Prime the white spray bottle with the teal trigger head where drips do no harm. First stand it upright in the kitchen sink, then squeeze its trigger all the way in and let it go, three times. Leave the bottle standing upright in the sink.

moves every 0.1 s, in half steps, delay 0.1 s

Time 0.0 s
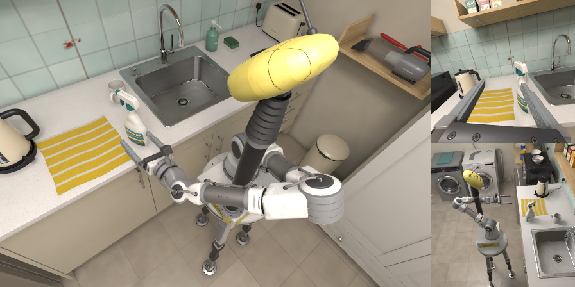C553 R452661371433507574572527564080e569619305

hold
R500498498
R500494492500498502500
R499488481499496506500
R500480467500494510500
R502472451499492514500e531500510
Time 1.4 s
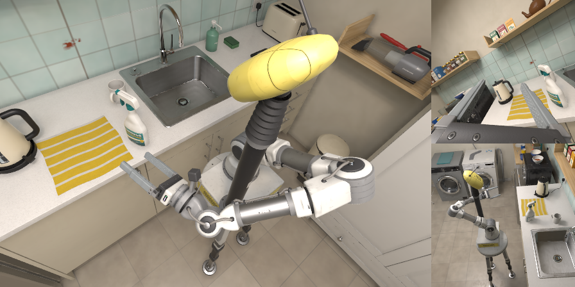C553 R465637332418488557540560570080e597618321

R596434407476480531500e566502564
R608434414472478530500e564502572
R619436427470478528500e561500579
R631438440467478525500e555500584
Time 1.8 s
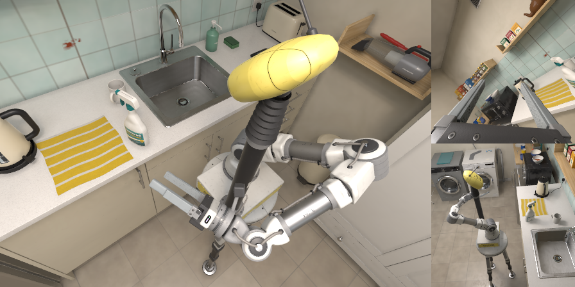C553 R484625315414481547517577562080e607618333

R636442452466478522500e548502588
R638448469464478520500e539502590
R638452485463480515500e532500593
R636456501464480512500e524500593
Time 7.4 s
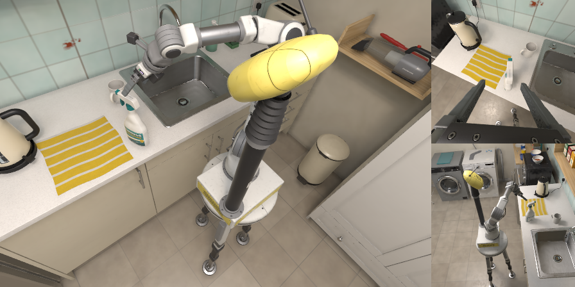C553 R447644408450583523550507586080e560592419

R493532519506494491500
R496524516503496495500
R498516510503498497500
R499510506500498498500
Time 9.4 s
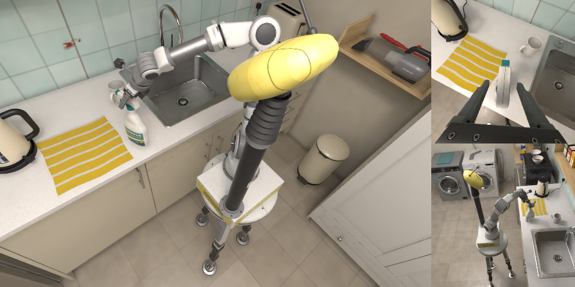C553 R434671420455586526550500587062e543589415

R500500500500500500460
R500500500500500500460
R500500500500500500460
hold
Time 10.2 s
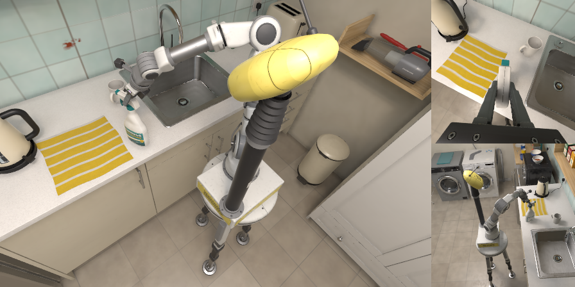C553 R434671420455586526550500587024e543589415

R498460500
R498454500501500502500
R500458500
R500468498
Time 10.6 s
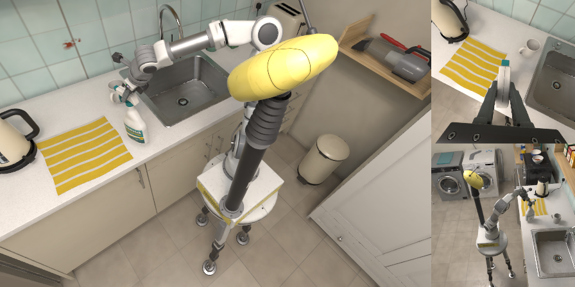C553 R434665420456586525550500587024e545589415

R502482500
hold
hold
hold
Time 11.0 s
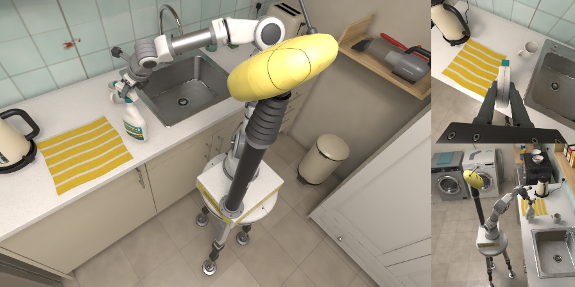C553 R434661420455586526550500587024e546589415

R509494515500506500500
R518494535500514500500
R530496561502522500500
R539496576502528500500
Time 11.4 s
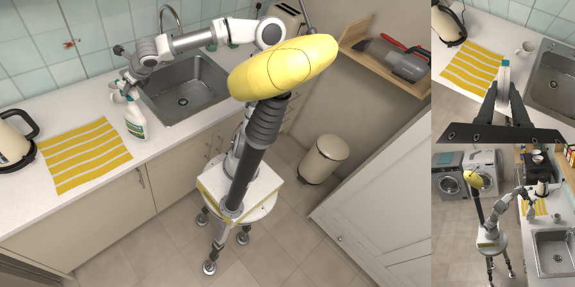C553 R437661425457586529556500583024e548589414

R548496588500532500500
R550496595500536500500
R550496597500536500500
R549494593502536500500
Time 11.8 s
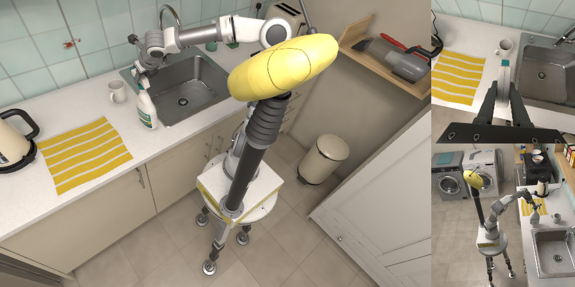C553 R446661445466586539574500567024e551588412

R550496595502536500500
R551496593500536500500
R550494595500536500500
R550496595500536500500
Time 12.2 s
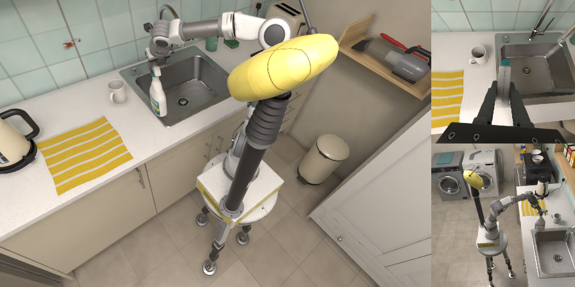C553 R456661466477586546590500544024e551589413

R551496593502536500500
R549500591502534500500
R548514586500532502500
R544534579500530502500
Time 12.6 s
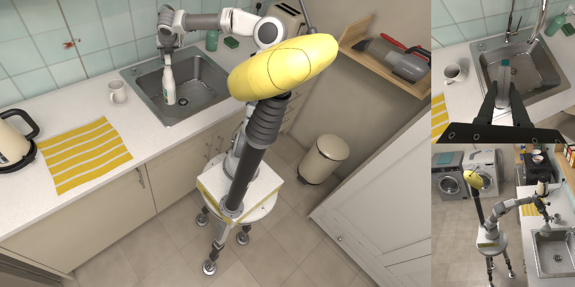C553 R466662487490585551598500519024e549592421

R534560562500524500500
R521580538500516500500
R510594517498508500500
R503598503e484528537
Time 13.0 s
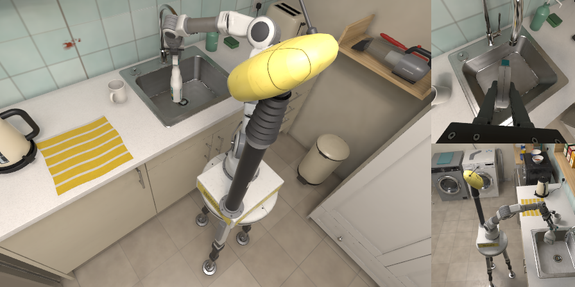C553 R473677500498585553600501503024e546599430

R499600496e482530537
R498598493e484534539
R500588494e495544546
R500572494e501544546
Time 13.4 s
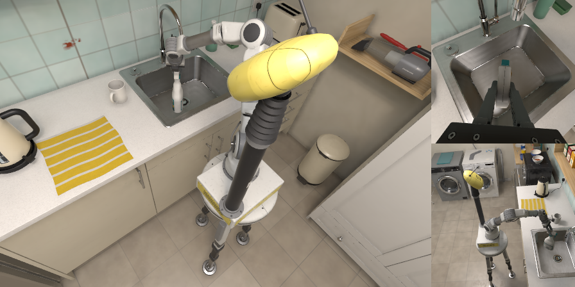C553 R473700500499585553600500502024e543606439

R500548494e502534532
R500532494e502526523
R499520496e506522518
R500514498e506518516
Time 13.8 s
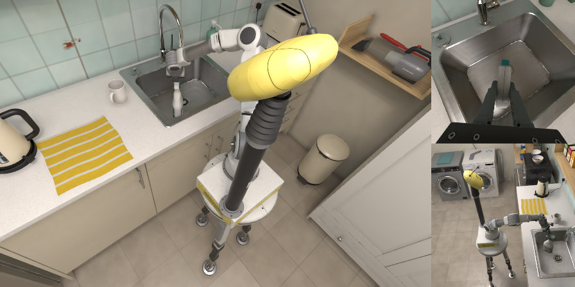C553 R473710500499585552600500503024e544613445

R500514498e501514511
R500512498e499508506
Re497504503
R500500498
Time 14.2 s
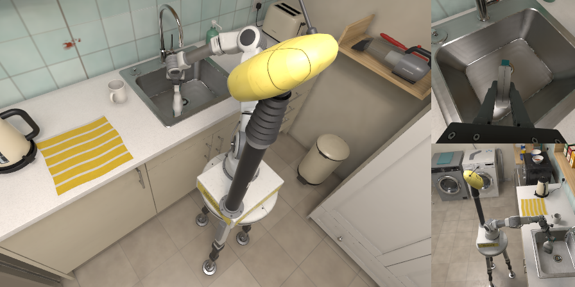C553 R473714500499585552600500503024e544615447

R500500498
hold
hold
R500506498
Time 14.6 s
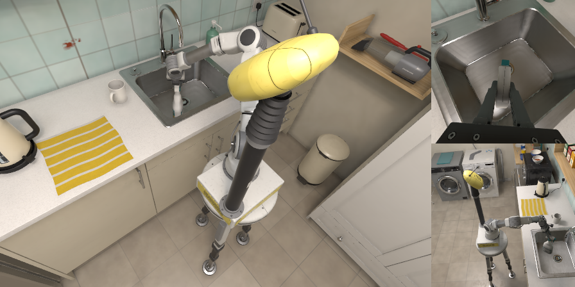C553 R473714500499585552600500503024e544615447

R500510498
hold
hold
R500508500498500500528
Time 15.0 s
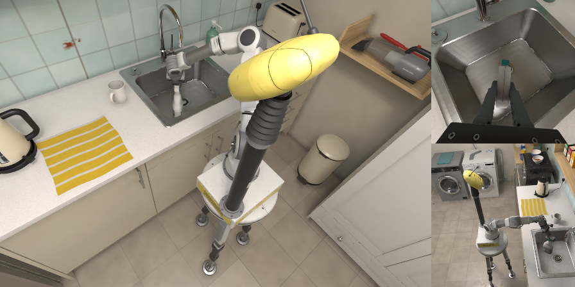C553 R473714500499585552600500503024e544615447

R500504500498500500532
R500502498
hold
hold
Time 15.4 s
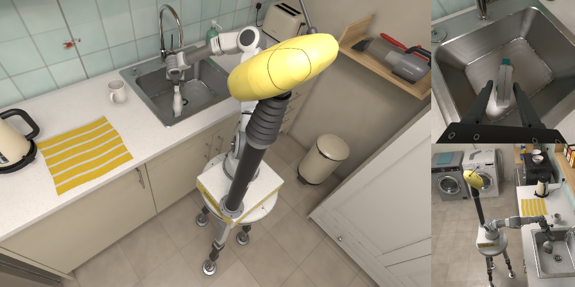C553 R473714500499586552600500503056e544615447

R500498500502500500524
R500486494504496501500
R500472485508490502500
R500458477512482501500
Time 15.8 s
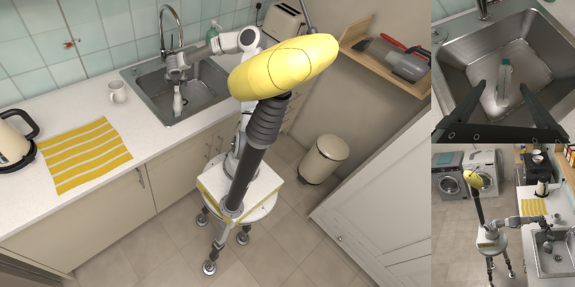C553 R473712499497584553600500505080e545613445

R499448473514476501500
R504454476516472504500e531454452
R509466480516470504500e536460453
R515480483511468505500e543472461
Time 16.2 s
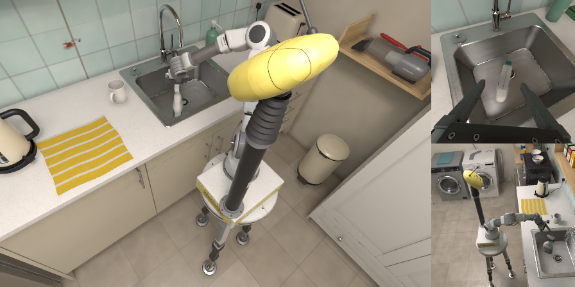C553 R473702494485578561597501523080e552603436

R517490490509466504500
R518492492509466504500
R519494490511466507500
R518496492511466507500
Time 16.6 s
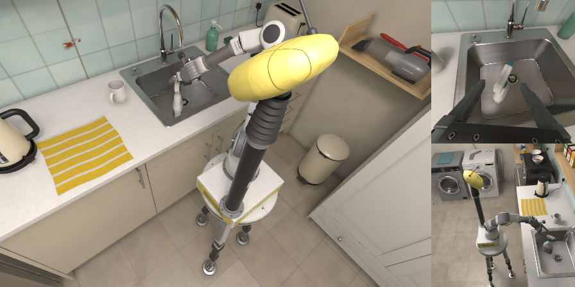C553 R477699491467572561588501547080e564601431

R516500496509466506500
R513502497509466506500
R514504501508466508500
R512508503506466510500
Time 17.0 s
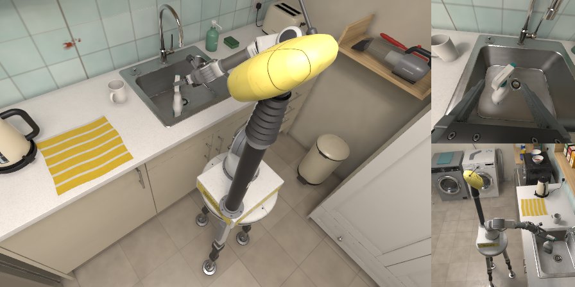C553 R481699490448566555573501568080e579607431

R511510507506466510500
R510514511506466510500e566562517
R507518512506466510500e557564519
R507520514506466510500
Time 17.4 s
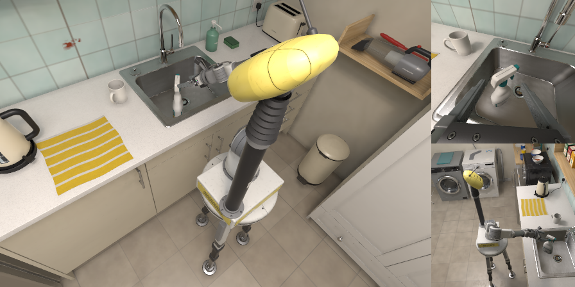C553 R483702492431560541553503585080e593620435

R506522516506466510500
R506524518505466512500e509542523
R506526518505466512500e498534526
R506524518503468511500e486528530
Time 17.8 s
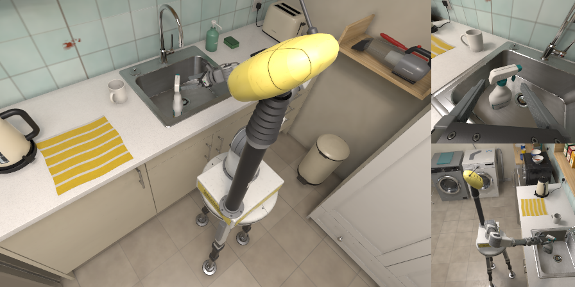C553 R484706495419553526532502595080e595627438

R506524518503466511500e481532534
R506524516504468509500e477530533
R507520514504474509500e474524531
R506514510502480507500e480520524
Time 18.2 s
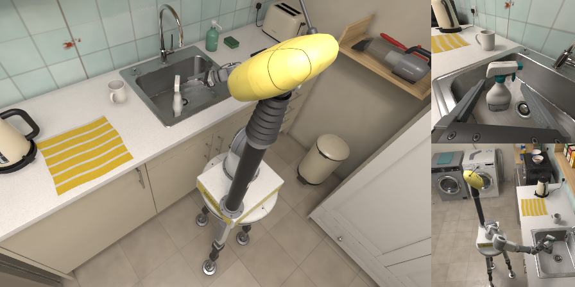C553 R485712499411545505506501600080e590635447

R502510507501486504500
hold
R500502500
hold
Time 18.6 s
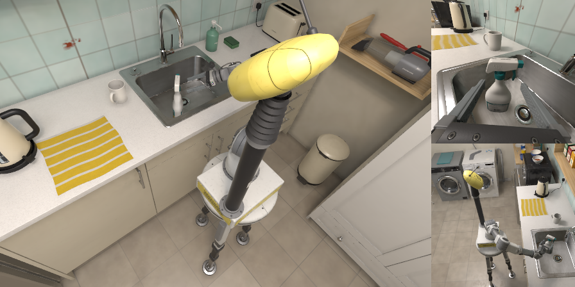C553 R486714500409542497497500600080e588637449

hold
R485508502
R467516502
R452524500
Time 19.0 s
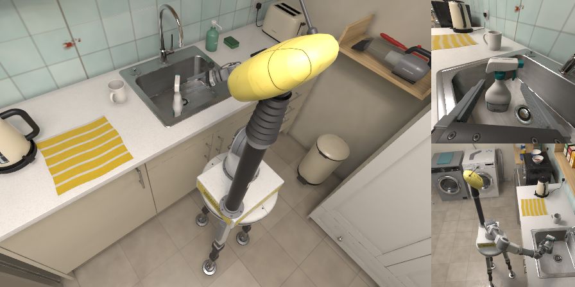C553 R484715500409542497497500600080e587639451

R449526499e467518525
R451524500e461512523
R456520501e466512520
R463518501
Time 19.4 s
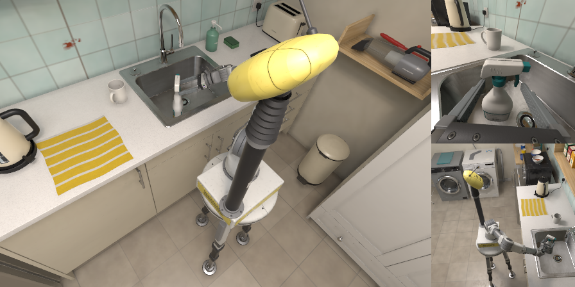C553 R474720500409542497497500600080e581642454

R469514500
R482508499
hold
hold
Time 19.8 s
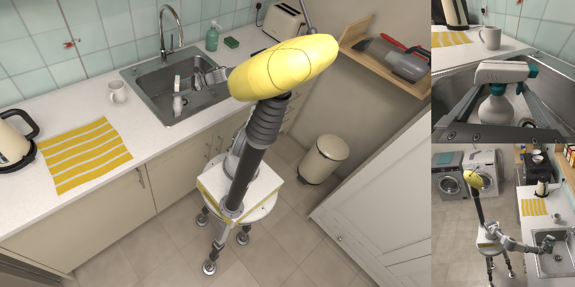C553 R467723500409542497497500600080e577645457

R500500498500498500460
hold
R500500500
hold
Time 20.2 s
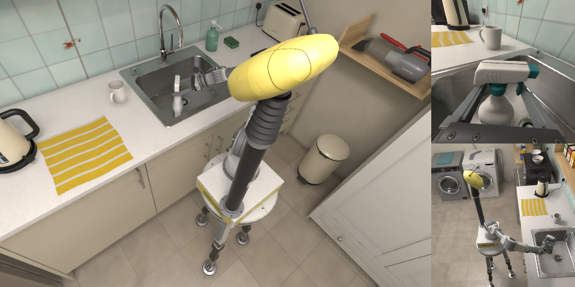C553 R467723500409542497497500600064e577644457

hold
hold
hold
hold
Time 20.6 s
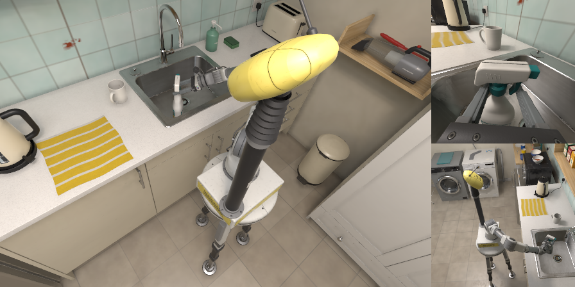C553 R467723500409542496496501600052e577645457

R500500502502500500525
hold
hold
R500500498
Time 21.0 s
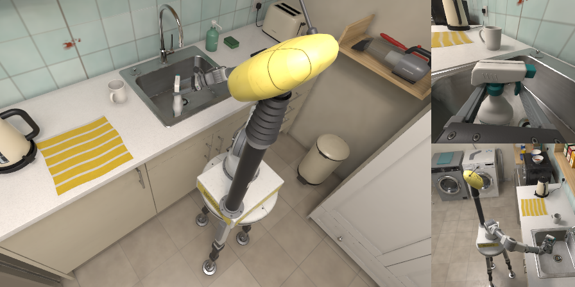C553 R467723500409542497496500600077e577645457

hold
hold
hold
hold
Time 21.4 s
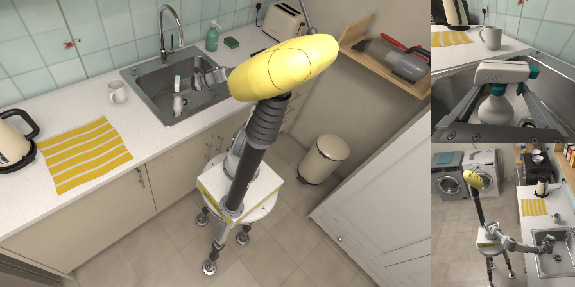C553 R468723500409542497496500600077e577645457

R500500500500500500462
hold
hold
hold
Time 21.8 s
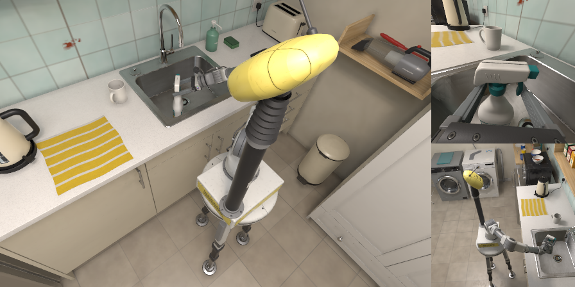C553 R468723500409542497496500600058e577645457

hold
hold
hold
hold
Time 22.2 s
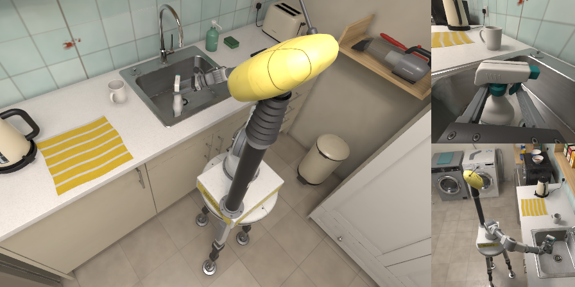C553 R468723500409542497496500600052e577645457

R500500502500502498525
hold
hold
hold
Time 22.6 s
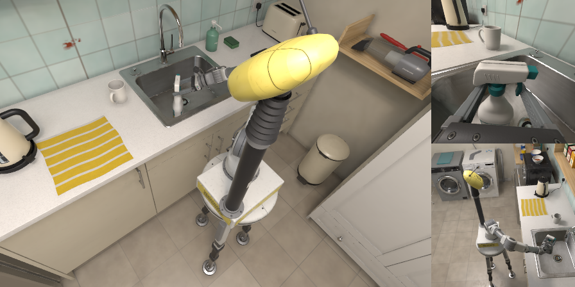C553 R468723500410543497497500600077e577644457

hold
hold
R500500500500500500462
hold
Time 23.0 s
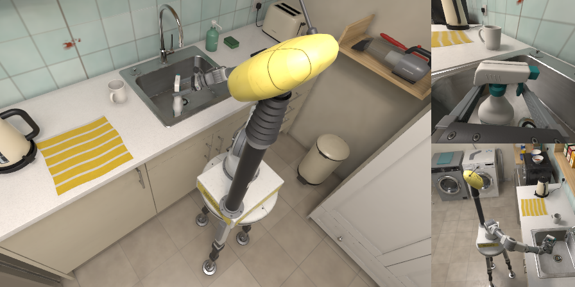C553 R468723500410543497497500600077e577644457

hold
hold
R500500500
hold
